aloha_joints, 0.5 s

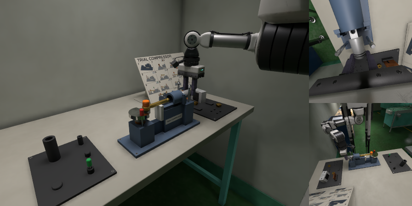R joints 82 86 -88 121 87 -94 125, 625 -153 137, 0 0 -100, 100 7 0, 33. Torso joints 690. Base. Camera 123 402 382, 75 -54 -38, -59 -81 -2
[1.433, 1.503, -1.537, 2.118, 1.526, -1.637, 2.181, 0.30, 0.690, 0.000, 0.000, 0.000]

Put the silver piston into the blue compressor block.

[1.394, 1.517, -1.535, 2.150, 1.543, -1.631, 2.252, 0.19, 0.686, 0.000, 0.000, 0.000]
